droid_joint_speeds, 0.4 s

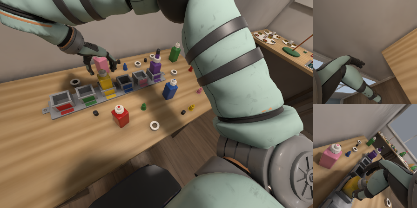R joints 135 33 -110 79 -117 127 -74, 569 -90 112, 0 1 -100, 1 -100 -1, 56, tips 13 5 105, 18 74 105, 3 74 105. L joints 117 115 -61 120 132 -112 88, 441 389 284, 0 0 -100, -95 -30 0, 81, tips 13 10 103, 18 -89 104, 3 -90 105. Torso joints 118. Base. Camera 217 -45 405, 38 -42 -83, -53 -83 17

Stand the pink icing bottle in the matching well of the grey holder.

[0.06, -0.13, -0.19, -0.65, -0.02, -0.23, -0.85, 0.29, 0.000, 0.000, 0.000, 0.000, 0.000, 0.000, 0.000, 0.000, 0.000, 0.00, -0.01, 0.00, -0.01, 0.00, 0.00, 0.00, 0.00, 0.000, 0.000, 0.000, 0.000, 0.000, 0.000, 0.000, 0.000, 0.000, 0.000, 0.000, 0.000, 0.000]
